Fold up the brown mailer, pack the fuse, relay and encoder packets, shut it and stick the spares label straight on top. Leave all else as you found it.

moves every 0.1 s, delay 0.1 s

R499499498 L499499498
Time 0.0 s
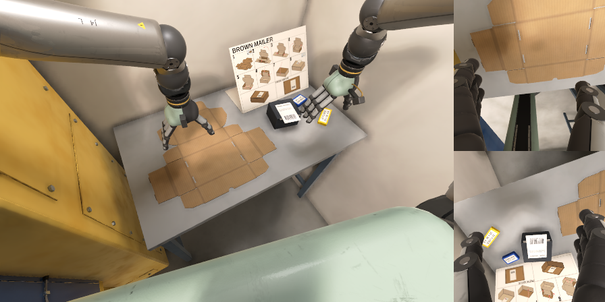C556 R586623374499600500403499475126t500425645i523574647m500574647r477574647e610514311 L471629351500600500597501525126t500576645i523426647m500426647r477426647e426520301 E485556

R499496498 L499496498
R499489499e497491502 L499489499e502492501
R499481499e497483503 L499482499e502484501
R499477498e498479503 L499478498e502480501
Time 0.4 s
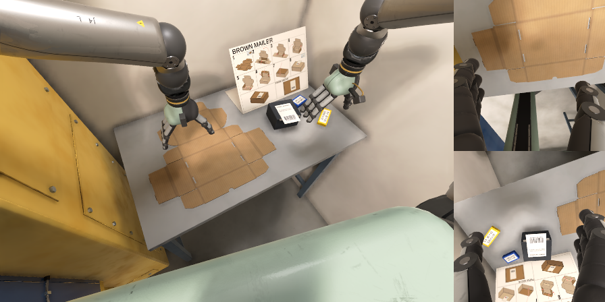C556 R585622374499600500403499475126t500425645i523574647m500574647r477574647e610514311 L471628351500600499597501525126t500576645i523426647m500426647r477426647e426521301 E485556

R500479497e498481503 L499480497e502482502
R500485498e497486504 L500486498e503488502
hold
hold
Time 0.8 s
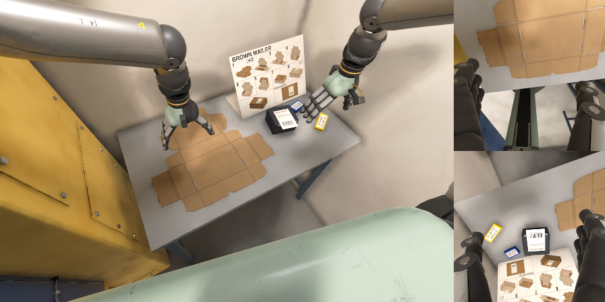C556 R586623374499600500403499475126t500425645i523574647m500574647r477574647e610514312 L471629351500600500597501525126t500576645i523426647m500426647r477426647e426521302 E485556

hold
hold
hold
B500499501
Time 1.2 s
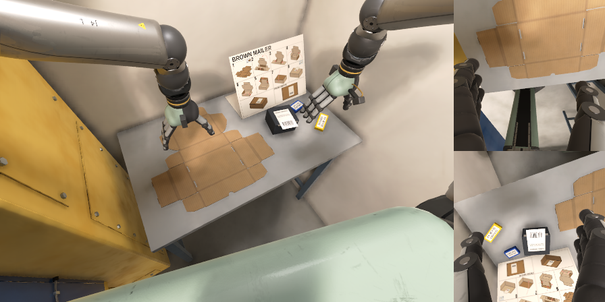C556 R586623373499600500403499475126t500425645i523574647m500574647r477574647e610513311 L471629350499600499597501525126t500576645i523426647m500426647r477426647e426520301 E485556

B499493504
L499499499 B498482509
B496471515
B495462520
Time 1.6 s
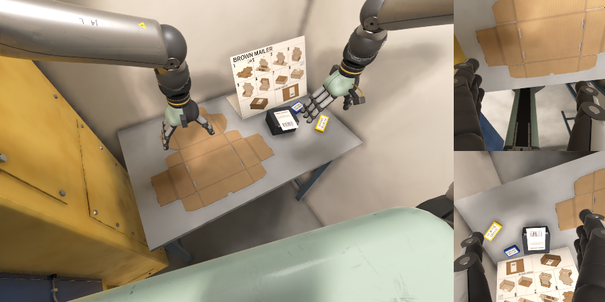C556 R587622374500600500403500475126t500425645i523574647m500574647r477574647e611514311 L472629351500600500597500525126t500576645i523426647m500426647r477426647e427520302 E485556

B494454524
R503500499 B494449527
B494447529
B494446529
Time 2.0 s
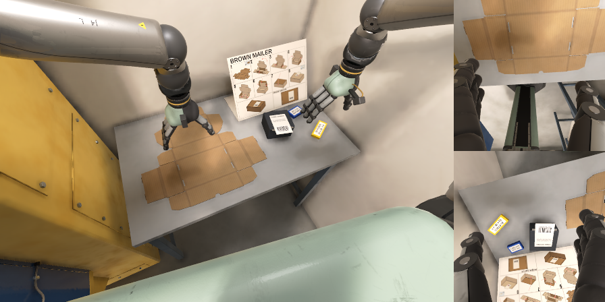C556 R586623374499600500403499475126t500425645i523574647m500574647r477574647e608514310 L471629351499600500597501525126t500576645i523426647m500426647r477426647e424520302 E485556

B494447528
B495451527
B495458523
B496465519
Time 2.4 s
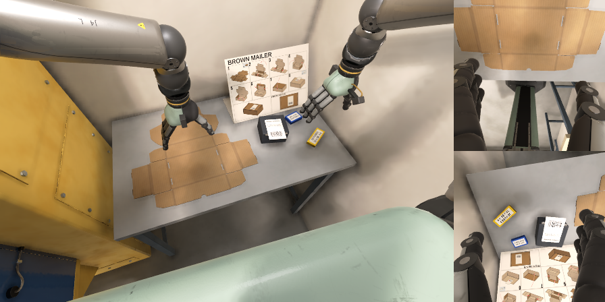C556 R585623374499600500403499475126t500425645i523574647m500574647r477574647e607514310 L471629351499600499597501525126t500576645i523426647m500426647r477426647e423520302 E485556

B497474514
B498484508
hold
hold
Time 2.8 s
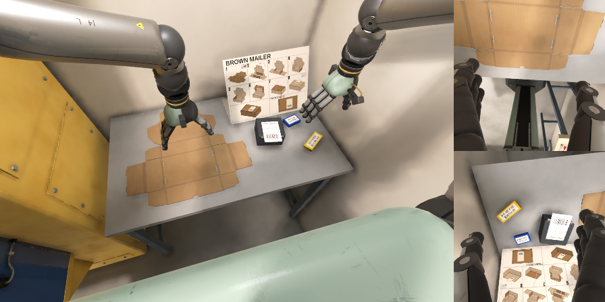C556 R584623373499600500403499475126t500425645i523574647m500574647r477574647e608513311 L470629350499600499597501525126t500576645i523426647m500426647r477426647e424520301 E485556

B500500500
E511499
E533496
E554493
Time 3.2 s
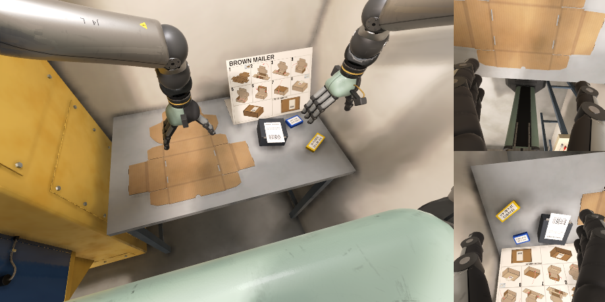C556 R589622372500600500403499477126t500425645i523574647m500574647r477574647e613513309 L474629351500600500597500523126t500576645i523426647m500426647r477426647e428520303 E487556

E558493
E541495
hold
hold
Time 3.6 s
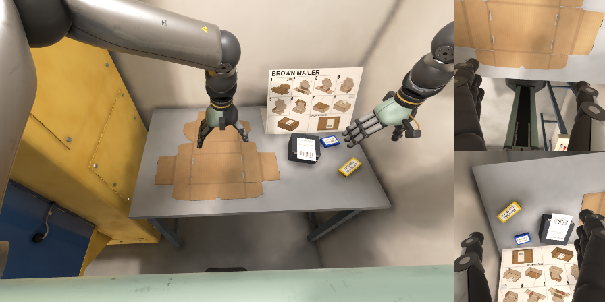C554 R616623350499600500400499498126t500425645i523574647m500574647r477574647e625514283 L500630354499600500600501501126t500576645i523426647m500426647r477426647e444521317 E499554

hold
hold
hold
hold
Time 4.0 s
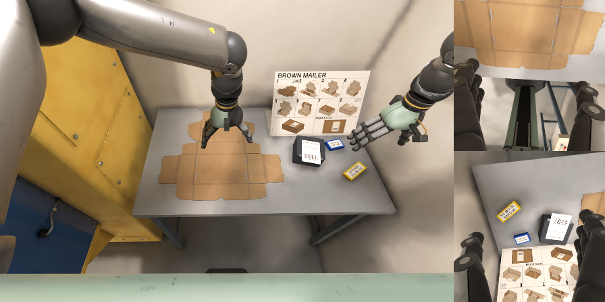C554 R618623348499600500400499500126t500425645i523574647m500574647r477574647e626514281 L502630354499600500600501500126t500576645i523426647m500426647r477426647e446521318 E500554

R494497502501503504500t500501500i500499500m500499500r500499500 L499502502502499497500t500498500i500502500m500502500r500502500
R489494506503507509500t500505500i500495500m500495500r500495500 L498505505503497495500t500495500i500505500m500505500r500505500
R485492508504509512500t500508500i500492500m500492500r500492500 L498509509504495493500t500491500i500508500m500508500r500508500
R484490509504509515500t500510500i500490500m500490500r500490500 L499510511505494491500t500490500i500510500m500510500r500510500
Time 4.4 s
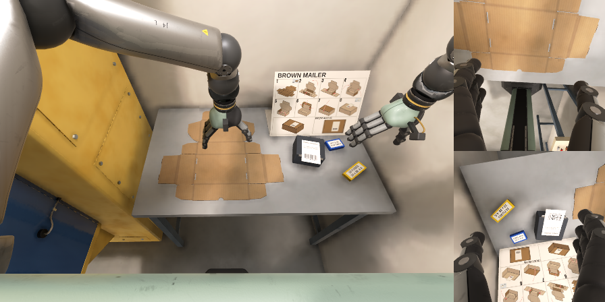C554 R615622350490599503401490506126t500427645i523570647m500570647r477570647e628515280 L502632356504600503600496503126t500572645i523430647m500430647r477430647e443522318 E500554

R483489509505509517500t500510500i500489500m500489500r500489500 L499511512506493491500t500490500i500511500m500511500r500511500
R482487509506510518500t500508500i500489500m500489500r500489500 L499513514507492490500t500492500i500511500m500511500r500511500
R483485508508509519500t500507499i500489499m500489499r500489499 L499514515508491490500t500493500i500511500m500511500r500511500
R484483505509508519500t500506499i500489499m500489499r500489499 L498514516508489490500t500494500i500511500m500511500r500511500
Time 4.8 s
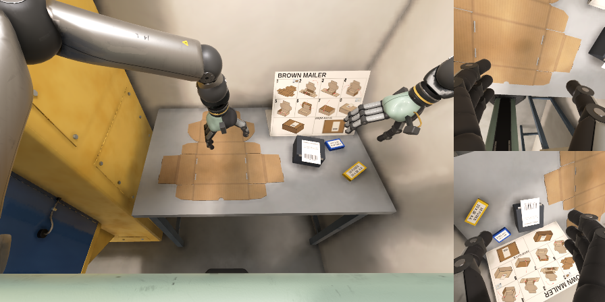C554 R608617355466593514408464519102t500438646i523558647m500558647r477558647e634521273 L502637363517598513597481513102t500562645i523442647m500442647r477442647e434528319 E500554

R485483502510506517500t500506500i500489500m500489500r500489500 L498514516508488489500t500494500i500511500m500511500r500511500
R486483501512505515500t500507499i500489500m500489500r500489500 L497514516509487489500t500493500i500511500m500511500r500511500
R487484499513505514500t500508499i500489500m500489500r500489500 L496515516509485489500t500492499i500511500m500511500r500511500
R489486497514504513500t500510500i500488500m500488500r500488500 L496514515509484490500t500491499i500512500m500512500r500512500
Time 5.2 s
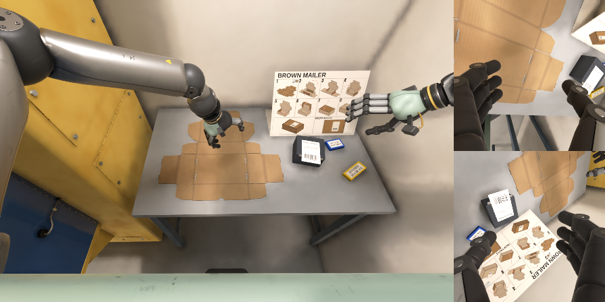C554 R601609357447578532423439518083t500445645i523545647m500545647r477545647e643532260 L502644371528591530589463527083t500555646i523455647m500455647r477455647e425537320 E500554

R491491494516504512500t500510500i500488500m500488500r500488500 L495514515509483490500t500490500i500512500m500512500r500512500
R493495493517504511500t500510500i500488500m500488500r500488500 L495514515509482490500t500490500i500512500m500512500r500512500
R493500492517505509500t500510500i500488500m500488500r500488500 L494513514508481490500t500490500i500512500m500512500r500512500
R492504492517506508500t500510500i500489500m500489500r500489500 L493512514508480490500t500490500i500511500m500511500r500511500
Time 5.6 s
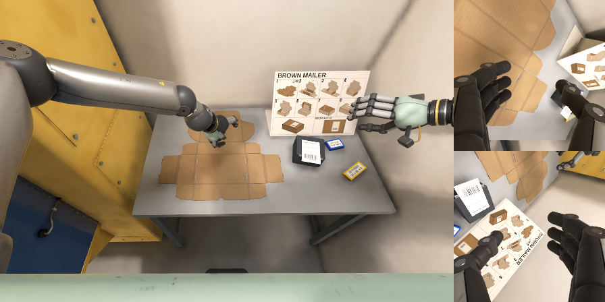C554 R598606356437558552435424506059t500455645i523531647m500531647r477531647e648552243 L500650379531582549573447543060t500545645i523468647m500468647r477468647e419547320 E500554

R491508492517507508500t500511500i500495500m500495500r500495500e493542467 L492511513508480490500t500490500i500506500m500506500r500506500e500522499
R491512493516508507500t500512500i500496500m500496500r500496500e490536469 L491510512508480491500t500489500i500504500m500504500r500504500
R491515494514509505500t500512500 L491509510507479491500t500488500
R490516496512510504500t500505500i500499500m500499500r500499500 L491509509507478490500
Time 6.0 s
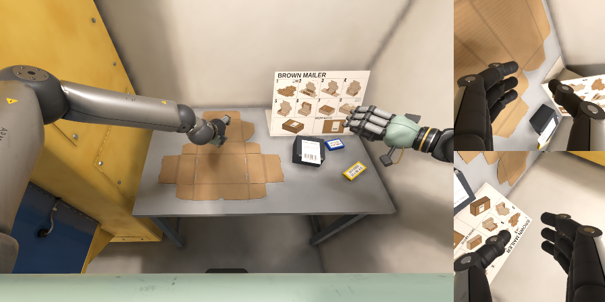C554 R595610354440536571444418493040t500466645i523524647m500524647r477524647e645572227 L497655385523571566548432556041t500535645i523477647m500477647r477477647e418557319 E500554

R489518498510512503500t500505498i500496499m500496499r500496499 L490507508507478490500t500494499i500504499m500504499r500504499
R488519500509513502500t500501500i500499500m500499500r500499500 L488507507506478491500t500498500i500501500m500501500r500501500
R486520502507512501500t500504500 L488506506505478491500t500497500
R485522504504512500500t500504501 L488506505505478490500t500495499i500501500m500501500r500501500
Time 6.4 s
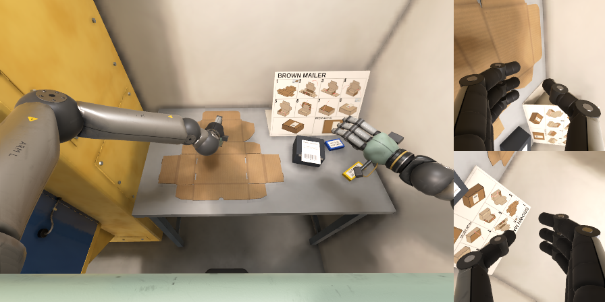C554 R590618355453522585446416491032t500472644i523521646m500521646r477521646e638587219 L492659390508562578518422560032t500528645i523479647m500479647r477479647e420568318 E500554

R484523507502512499500t500502500 L487505505504478490500t500488496i500505498m500505498r500505498
R483523510500511498500t500507498i500496499m500496499r500496499 L486504504503478490500t500498500i500499500m500499500r500499500
R481523512498510496500t500502500i500501500m500501500r500501500 L486504503502479490500
R480524514496510495500 L485503502501479489500
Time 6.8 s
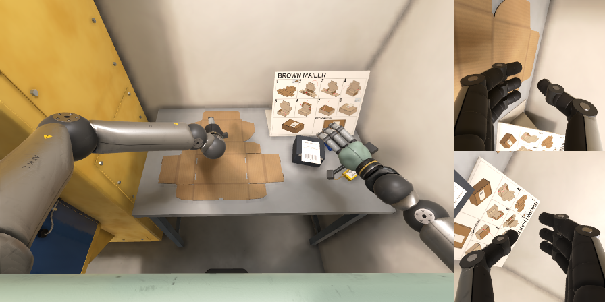C554 R584629359468521593443418499027t500476644i523521646m500521646r477521646e629601219 L487661392490558581485419556023t500521644i523480646m500480646r477480646e422580315 E500554

R480524516494508495500t500499501 L484502502500479489500
R479524517492507494500 L484503502499480489500
R479524518491506493500 L484503501498480488500
R478524519490504492500 L483503501497480487500
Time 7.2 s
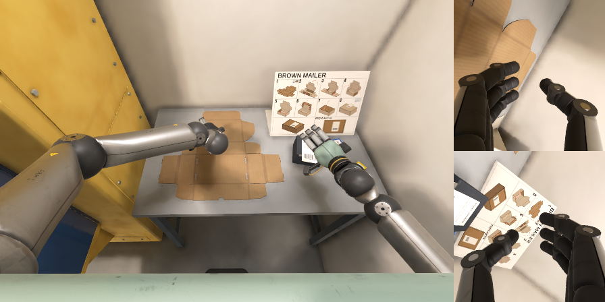C554 R575640367482532593437423514029t500476645i523522646m500522646r477522646e619614227 L480663393476562575455424548029t500524645i523478647m500478647r477478647e423590310 E500554

R478522519489502492500 L482503501496481486500
R477522519487502492500 L482502501496482485500
R477521519486501491500 L482502501495483485500
R477520519487499491500 L482503501495483484500
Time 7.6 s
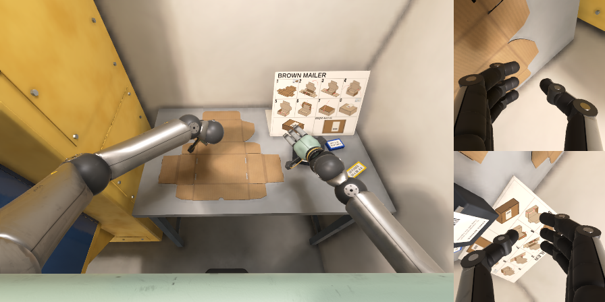C554 R565651376490550586429436529029t500476645i523522646m500522646r477522646e610622241 L472664394470572563428440535029t500524645i523478647m500478647r477478647e423600304 E500554

R478519519487497491500 L482503500495484483500
R479517518486496491500 L482503500495484482500
R479515516486495492500 L482503500496485482500
R479515515486494493500 L482503500496485481500
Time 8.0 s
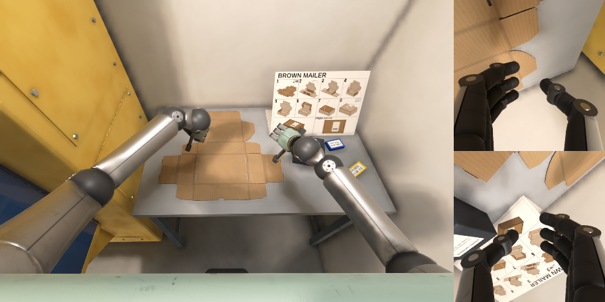C554 R556660385495567574420453537029t500476645i523522646m500522646r477522646e601624258 L465667394477584550408464518029t500524645i523478647m500478647r477478647e424607298 E500554

R480513514487492494500 L483502500497486480500
R481511513487490495500 L484502500497487479500
R483509511487489497500 L484502499498487478500
R484507510488488499500 L485502498498487477500
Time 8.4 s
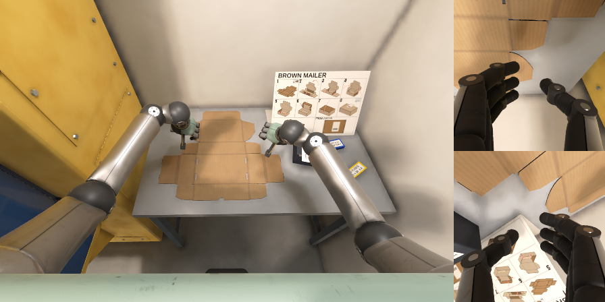C554 R547666391493581558411468533029t500476645i523522646m500522646r477522646e589624273 L458668394495591542400495499029t500524645i523478647m500478647r477478647e424612293 E500554

R486506507489487501500 L487501498498487476500
R489504504489488503500 L490500498499488477500
R494502501493493502500 L494500498500493486500
hold
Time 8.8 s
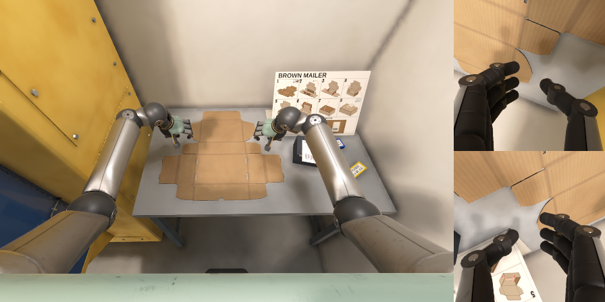C554 R542669394482589542407471522029t500476645i523522646m500522646r477522646e578619286 L453669393518589541406528480029t500524645i523478647m500478647r477478647e425617288 E500554

R501499498
hold
hold
hold
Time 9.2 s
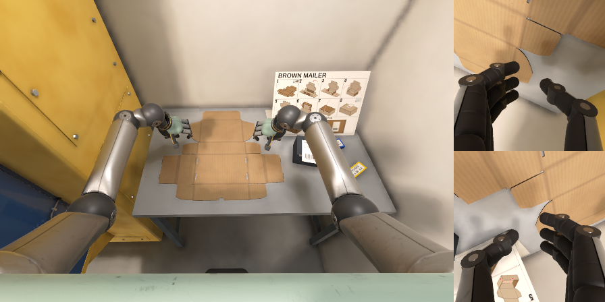C554 R541669393482589542407471521029t500476645i523522646m500522646r477522646e577618288 L453669394519589541406529480029t500524645i523478647m500478647r477478647e425617288 E500554

hold
R500498498 L500498498
hold
hold
hold
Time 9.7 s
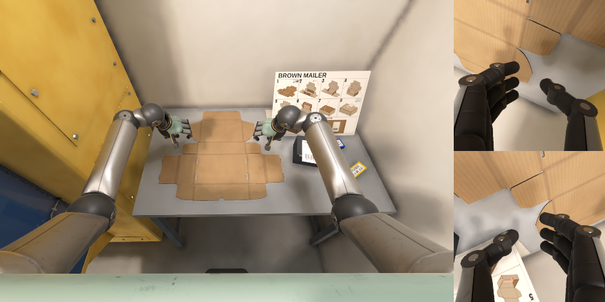C554 R542669393482589542407471521029t500476645i523522646m500522646r477522646e577618287 L453669393519589541406529480029t500524645i523478647m500478647r477478647e425617287 E500554

hold
R495518503500499500500 L497519499500499500500
R491535506 L493538498
R493537505 L492541497
R496529502 L495532498
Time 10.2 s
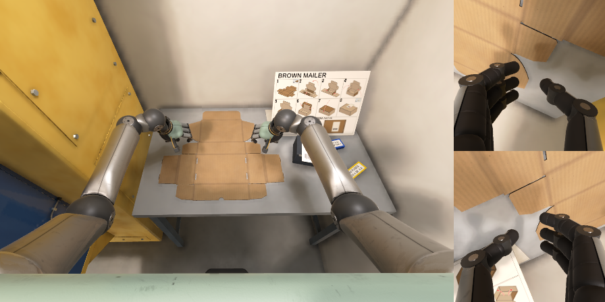C554 R539677395481589541407471521029t500476645i523522646m500522646r477522646e577618289 L452678393519589541407529479029t500524645i523478647m500478647r477478647e423618287 E500554

R498522500 L498524497
R500515499 L499516497
R501510498 L500511498
R501507498 L500508499
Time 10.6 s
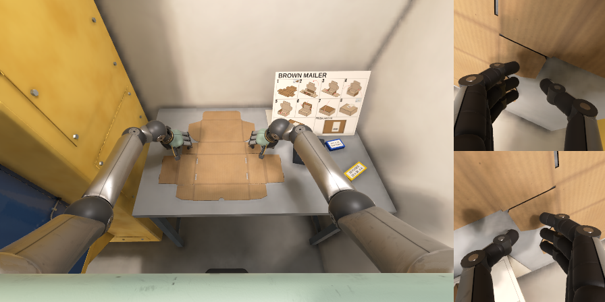C554 R538687396481589541407471521029t500476645i523522646m500522646r477522646e576617289 L450689393519589541407529479029t500524645i523478647m500478647r477478647e423618286 E500554

R500504499 L500504499
hold
hold
hold
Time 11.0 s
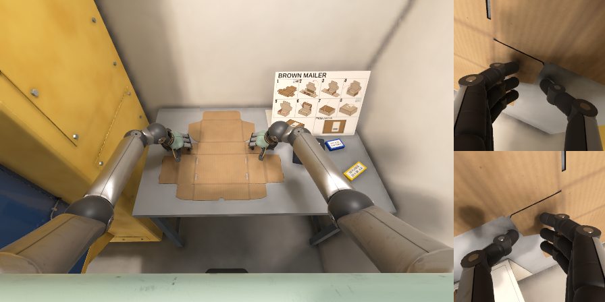C554 R538690396481589541407471521029t500476645i523522646m500522646r477522646e575617290 L450692393519589541407529479029t500524645i523478647m500478647r477478647e423618286 E500554

hold
R500501498
R500503498
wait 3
R493500498 L506500500t500501500
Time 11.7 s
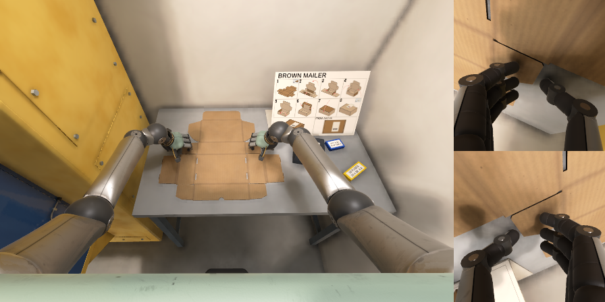C554 R538690396482589542406471521028t500477644i523522646m500522646r477522646e575617290 L450692393519589541407529479029t500524645i523478647m500478647r477478647e423618286 E500554

R487498499t500498501 L512500500
R486498499 L513500499
R488498499 L512500499
R492496498 L510497498
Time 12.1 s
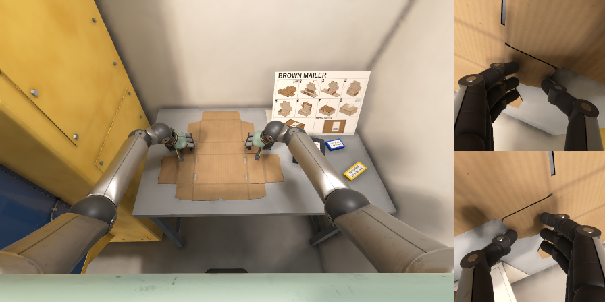C554 R534689396482589541406471521033t500473646i523522646m500522646r477522646e573617290 L454692393518589541407529479031t500526645i523478647m500478647r477478647e425618286 E500554

R495493498t500505499 L507494498t500497500
R496489499t500508498 L505489499t500494499
R495485499t500510498 L505485499t500491499
R493483498t500511497 L508483499t500490498
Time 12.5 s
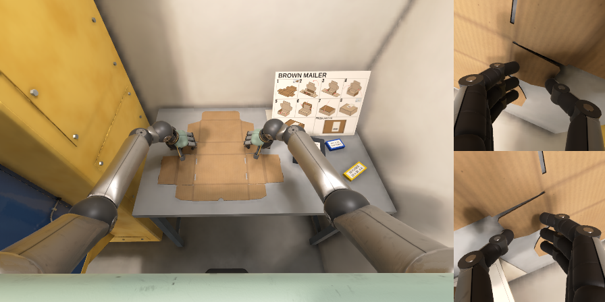C554 R533686396482589541406472521036t500469646i523522646m500522646r477522646e573617290 L455689393518589541406528479036t500531646i523478647m500478647r477478647e425618286 E500554

R490482498t500512497 L511482499t500488498
R485482498t500514497 L515481499t500487497
R481482499t500514496 L519482499t500485497
R477486499t500516496 L523486499t500484496
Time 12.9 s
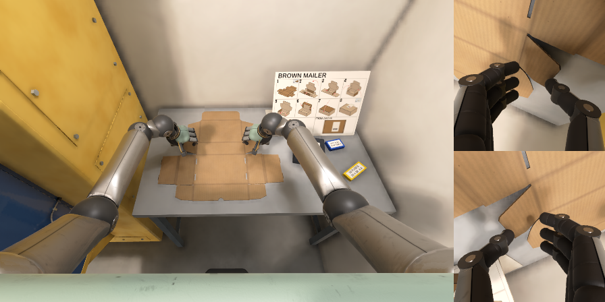C554 R530678396483589542406472521036t500470646i523522646m500522646r477522646e572617291 L458681393517589542406528479036t500531646i523478647m500478647r477478647e426619286 E500554

R477491499500499502500t500516496 L523491499t500483496
R493500500t500515496 L509500499t500484496
R513509501500499503500t500512497 L489509500499500497500t500487497
R525510500500498507500t500505499 L475508501500501493500t500494499
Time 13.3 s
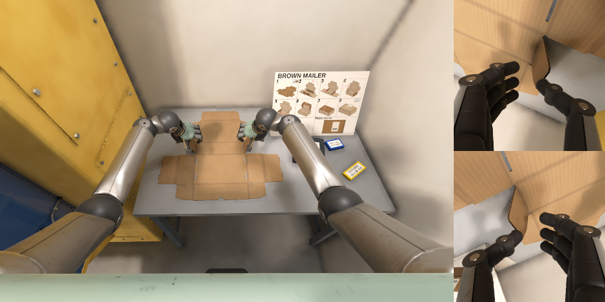C554 R526674397482589542406472520022t500483642i523522646m500522646r477522646e570617293 L462677394518589541406528479021t500517642i523478647m500478647r477478647e429618289 E500554

R527509498499497511500t500501501 L473508499500503489500t500499501
R525517497499497513500t500496502 L476516498500504488500t500502502
R520525497500497512500t500491503 L481524498500504488500t500508503
R511519497501498507500t500491503 L490518498500502492500t500509502
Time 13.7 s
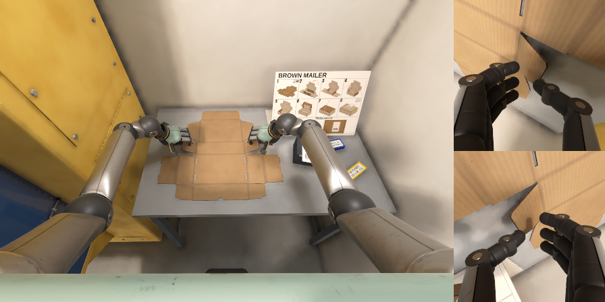C554 R536681395467586539411458517021t500485642i523522646m500522646r477522646e575617290 L452684393533586539411542483019t500515643i523478647m500478647r477478647e423617287 E500554

R504505499 Lt500508502
Rt500496501 L500499499
R500498498500500500500 Lt500503500
L500499498t500502500
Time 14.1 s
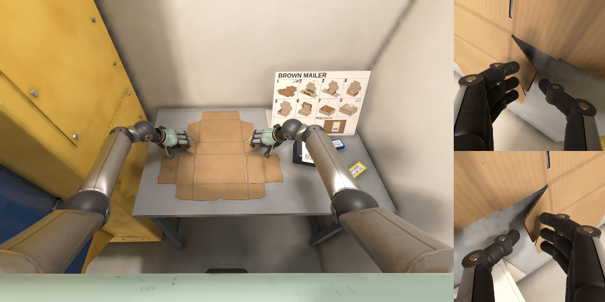C554 R538685395463584540412454515028t500477645i523522646m500522646r477522646e577616290 L450687393537584539413546484027t500523645i523478647m500478647r477478647e422615289 E500554

R500499499t500499500
R493501500 L506500499
R481503502499499500500 L516501499
R474499502 L522497499
R476488500 L522487499
